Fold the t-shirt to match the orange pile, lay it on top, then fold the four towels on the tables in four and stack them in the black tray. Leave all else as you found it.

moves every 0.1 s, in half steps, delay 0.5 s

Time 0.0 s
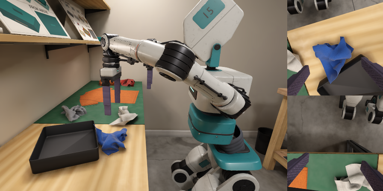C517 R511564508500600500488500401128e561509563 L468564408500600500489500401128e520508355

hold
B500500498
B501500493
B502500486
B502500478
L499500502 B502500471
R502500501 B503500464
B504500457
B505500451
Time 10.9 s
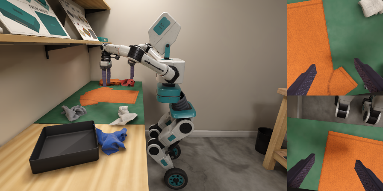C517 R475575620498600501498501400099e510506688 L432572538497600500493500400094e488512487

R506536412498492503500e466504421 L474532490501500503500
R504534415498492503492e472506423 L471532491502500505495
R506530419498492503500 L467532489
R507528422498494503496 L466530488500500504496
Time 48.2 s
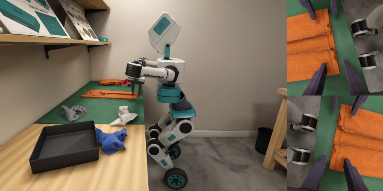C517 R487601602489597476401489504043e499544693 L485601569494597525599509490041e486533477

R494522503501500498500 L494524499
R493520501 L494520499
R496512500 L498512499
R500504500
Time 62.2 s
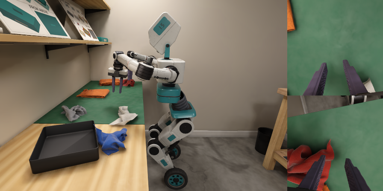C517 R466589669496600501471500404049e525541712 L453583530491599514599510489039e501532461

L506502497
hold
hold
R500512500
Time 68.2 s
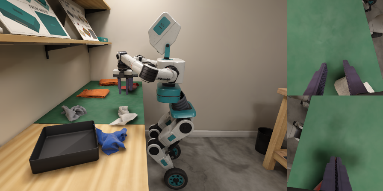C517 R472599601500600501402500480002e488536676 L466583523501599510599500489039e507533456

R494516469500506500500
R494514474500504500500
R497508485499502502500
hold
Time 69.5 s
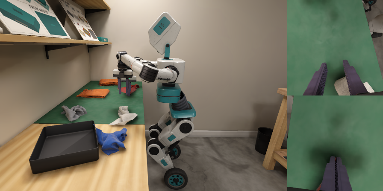C517 R469607585500600500401500489002e481540659 L466583523501599510599500489039e507533456

R501498498
R500492500500502500500
R498486499
R496480500500502500500
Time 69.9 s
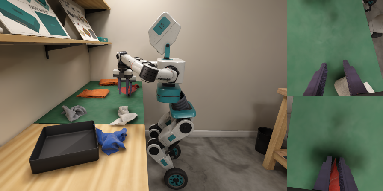C517 R469607585500600500401500489020e481540659 L466583523501599510599500489039e507533456

R496476500500504500516
R494474499
R487474499499504502521
R469470501495506504500
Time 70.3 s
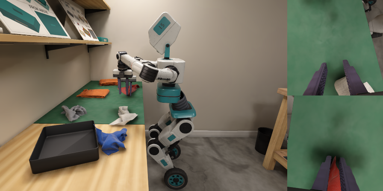C517 R469606585500600500401500490020e481539659 L466583523501599510599500489039e507533456

R451466502489506508523
R428466506488506509500
R413470508488506509504
R407480507488506509500
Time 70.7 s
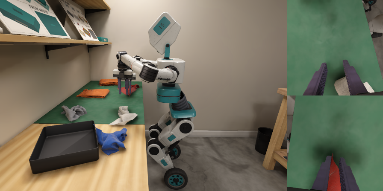C517 R468601585500600500400500492020e482537658 L466583523501599510599500489039e507533456

R408492508490506510500
R412502510492506509500
R416510510492504509504
R420516508493504508500
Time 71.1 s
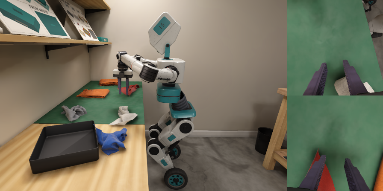C517 R455594586495600493400495497051e482535661 L466583523501599510599500489039e507533456

R427518507494504506500
R436518508494502506500
R447518505494502506500
R469512503
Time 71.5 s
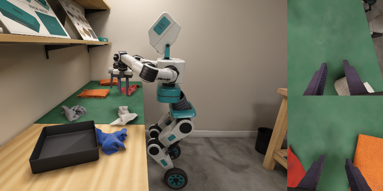C517 R435592588488598486401488502055e482536661 L466583523501599510599500489039e507533456

hold
hold
hold
R500510500
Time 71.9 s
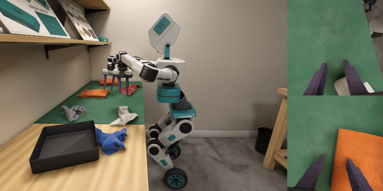C517 R420596590484597482401485504055e481539658 L466583523501599510599500489039e507533456

R500520500
R501528498
R501530498
R500528500
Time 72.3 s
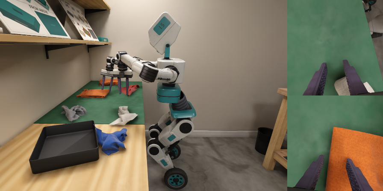C517 R418597590483597481401484505055e481541656 L466583523501599510599500489039e507533456

R500522500501500503500
R500514500
R500504500500500500500
hold
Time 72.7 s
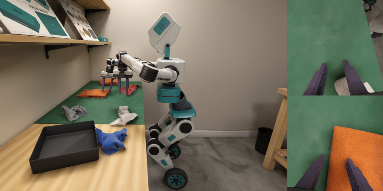C517 R418602590483597481402483505055e481542657 L466583523501599510599500489039e507533456

hold
hold
hold
hold
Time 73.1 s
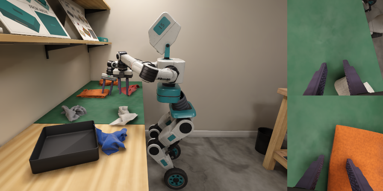C517 R418606590482597482402482505055e481545657 L466583523501599510599500489039e507533456

hold
R500502500
R498504499
hold
R501504498
R501504498
R498502499500500500492
R496502500
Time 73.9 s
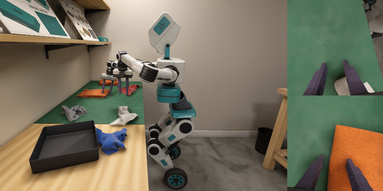C517 R418606590482597482402483505055e481545657 L466583523501599510599500489039e507533456

R491502500500500500483
R488502500
R489500499500500500485
R491500500
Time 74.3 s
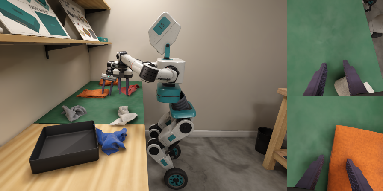C517 R418606589482597482402483505055e481545657 L466583523501599510599500489039e507533456

R491502500500500500490
R488504500
R488504500500500500490
R488502500500500500490
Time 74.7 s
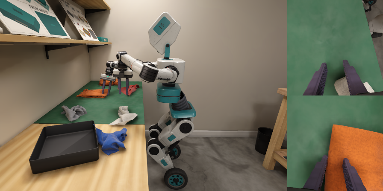C517 R416606589482597482402483505030e480545656 L466583523501599510599500489039e507533456

R490504501500500500494
R488504500500500500494
R488506500
hold
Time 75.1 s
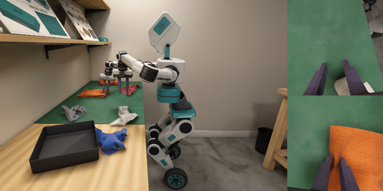C517 R414606589482597482402483505020e480545654 L466583523501599510599500489039e507533456

hold
hold
R496504503
hold
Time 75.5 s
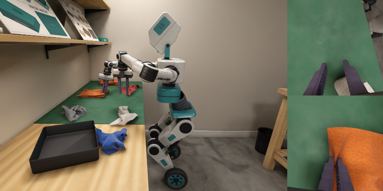C517 R412606589482597481402483505007e480545652 L466583523501599510599500489039e507533456

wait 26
R500496500
R502492501501500503500
R502486501
R503480502501500503500
R506476501500500504500
R506474501
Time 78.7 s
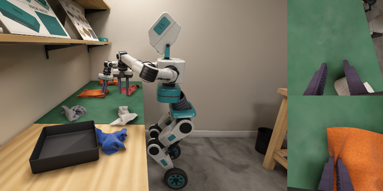C517 R412606589483597481402483505007e480545651 L466583523501599510599500489039e507533456

R509470500501500503500
R510466499501500503500
R512462500501500503500
R513462501501500503500
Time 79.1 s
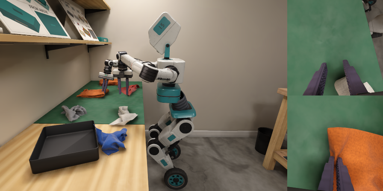C517 R412602589480596482402481505007e480544653 L466583523501599510599500489039e507533456

R513458501500500504500
R515456502500500504500
R517452503501502503500
R517450503500504500500
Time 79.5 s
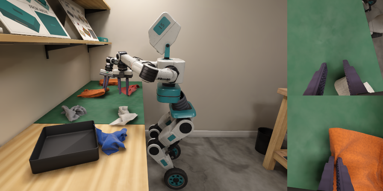C517 R414597589478596482402479505007e481540655 L466583523501599510599500489039e507533456

R519444504497506496500
R524442506497510494500
R526438510498510495500
R528434511498510495500
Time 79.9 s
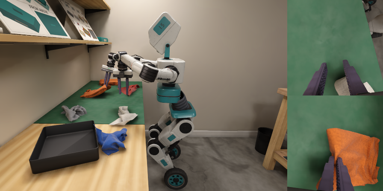C517 R417586590475595482403475505007e482536658 L466583523501599510599500489039e507533456

R527434513498512495500
R526436515497512494500
R527440517497510494500
R526444519497510496500
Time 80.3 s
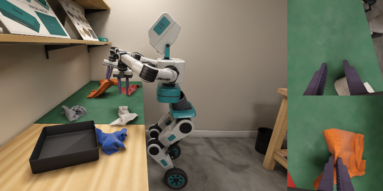C517 R422574591476595482403478511007e483530659 L466583523501599510599500489039e507533456

R523450520497514496500
R521456521497518496500
R517462523497522498500
R517464528496526500500
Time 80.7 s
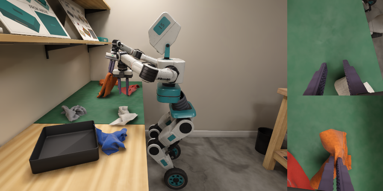C517 R428560594479596482404482520007e485523661 L466583523501599510599500489039e507533456

R516468529496528500500
R516472529496526500500
R513476530497524501500
R511480529497520501500
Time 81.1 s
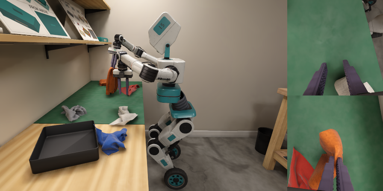C517 R432550598479596482406485529007e488518663 L466583523501599510599500489039e507533456

R511484525498518499500
R509486521498516499500
R505490512
hold
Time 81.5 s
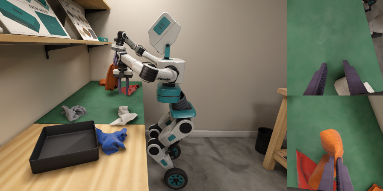C517 R436543605475595484414486550007e491514668 L466583523501599510599500489039e507533456

hold
hold
R500500500500502500500
hold
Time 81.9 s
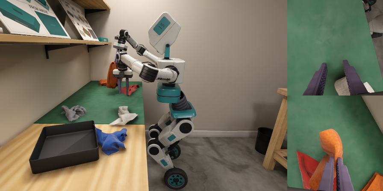C517 R438539610473595486421487560007e494513672 L466583523501599510599500489039e507533456

hold
hold
hold
hold
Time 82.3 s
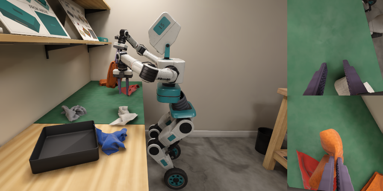C517 R438539610473595486421487560007e494512672 L466583523501599510599500489039e507533456

hold
hold
hold
hold
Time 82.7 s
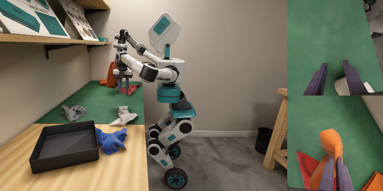C517 R438539610473595486422487561007e494512672 L466583523501599510599500489039e507533456

hold
R500500500
hold
hold
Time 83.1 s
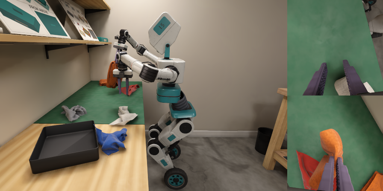C517 R438539610473595486422487561007e494512672 L466583523501599510599500489039e507533456

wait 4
R501498507499506502500
R502496513496512503500
R502496517496516503500
R501496519496516503500
R501494519496518503500
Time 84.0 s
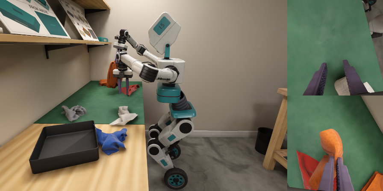C517 R438539610473595486422487561007e494512672 L466583523501599510599500489039e507533456

R502494522496520503500
R502494522496520503500
R501494523496520503500
R500496525496522503500
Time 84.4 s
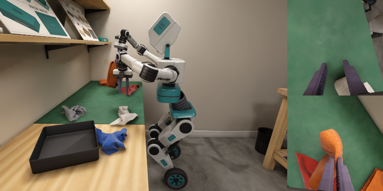C517 R439539612471595486425487565007e496512675 L466583523501599510599500489039e507533456

R500496528496524503500
R500496528496524503500
R500496530495526504500
R499496531495526504500
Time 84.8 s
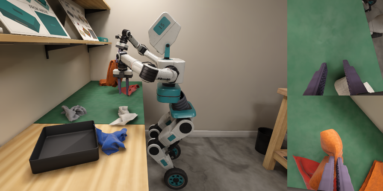C517 R439538617467594488437488577006e498512678 L466583523501599510599500489039e507533456

R501496531494526503500
R500498532490526506500
R498498536489526508500
R497498537488526509500
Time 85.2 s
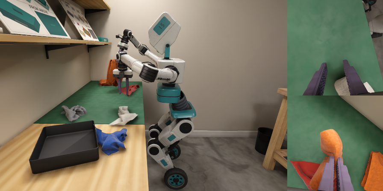C517 R439537622463593491451489587006e500512682 L466583523501599510599500489039e507533456

R497498537488524509500
R496500539488526509500e528508532
R495500541487526511500
R494498543487526511500
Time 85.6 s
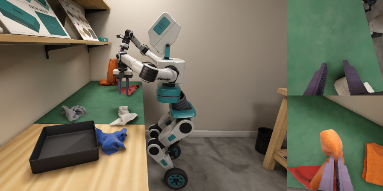C517 R439536629458591494470493595006e504513687 L466584523501599510599500489039e507533456

R493498544488528509500
R492500543488528509500
R492500543487528511500
R490498543487528511500
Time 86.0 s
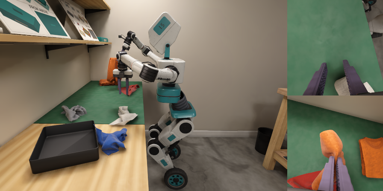C517 R438536637452588494486499599006e509516694 L466583523501599510599500489039e507533456

R488498542487528511500
R488500542487530511500
R487500539485530510500
R486500538484526512500
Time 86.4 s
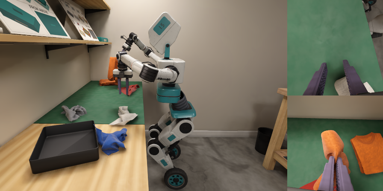C517 R437536646444583497507508599006e514519700 L466583523501599510599500489039e507533456

R486500538482522511500
R483500539480518512490
R483500534480516512500
R488500521487510507500
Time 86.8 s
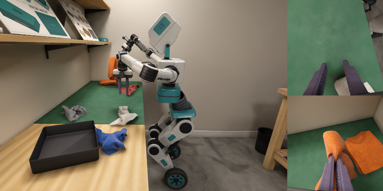C517 R435536655437578501527520594006e519522704 L466583523501599510599500489039e507533456

R496498507
hold
hold
hold
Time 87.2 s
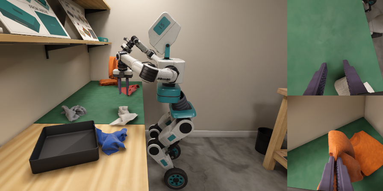C517 R431536665431572503542536583006e523526708 L466583523501599510599500489039e507533456

hold
hold
hold
R488500516490508506500
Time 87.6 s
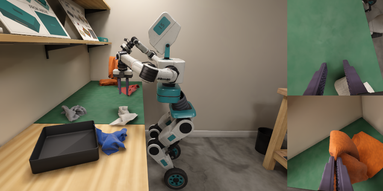C517 R430536668429570502545542579005e525528709 L466584523501599510599500489039e507533456

R477500533481514510500
R473502540477516512500
R472502537477516512500
R471502536478516511500
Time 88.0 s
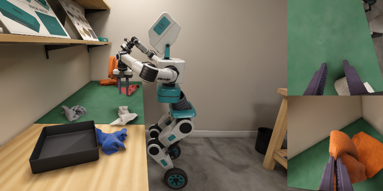C517 R430536668429570502544542579005e525528709 L466583523501599510599500489039e507533456

R470502534478516511500
R469502531480516512500
R468500528480516512500e509508505
R467502525478516511500e505506503
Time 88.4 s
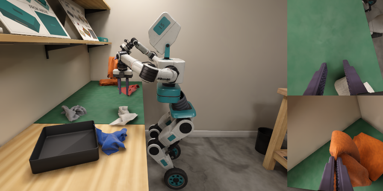C517 R426536673425566500548553570005e527531711 L466583524501599510599500489039e507533456

R468502524478514511500e505506503
R469502519480514512500
R467502514482514513500
R467502509485510510500
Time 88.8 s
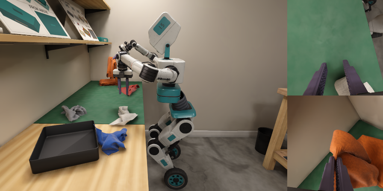C517 R420537680421561499550566556005e529534713 L466583523501599510599500489039e507533456

R468502507490504506500
R470502508491502504500
R468502507493502505500
R468502507493502505500
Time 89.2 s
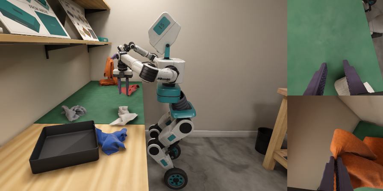C517 R412537686416554499550579537005e530535713 L466583523501599510599500489039e507533456

R469502506493502505500
R469502506493502505500
R469504506493502505500
R471504507493502505500
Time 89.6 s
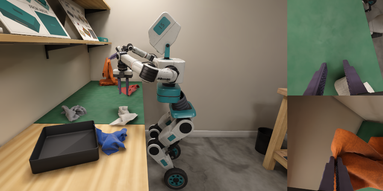C517 R406538688413550499547584528005e528536712 L466583523501599510599500489039e507533456

R472502505494502506500
R474502506495502504500
R474504506494502503500
R475502504494502503500
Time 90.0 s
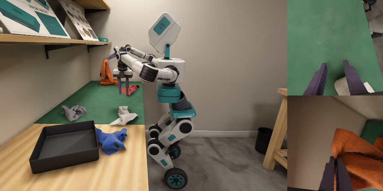C517 R398538689411546497545587522005e524537711 L466583523501599510599500489039e507533456

R476502502495502504500
R477502503495502504500
R479502504495502504500
R482502504496502503500
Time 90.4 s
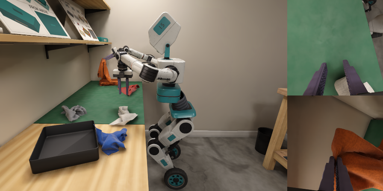C517 R392539690410543496542589518005e520538709 L466583523501599510599500489039e507533456

R483500502496502503500
R488500500
hold
hold
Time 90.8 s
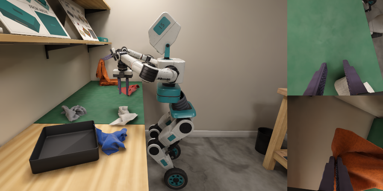C517 R386540691409541495540591513005e517539707 L466583523501599510599500489039e507533456

hold
hold
hold
hold
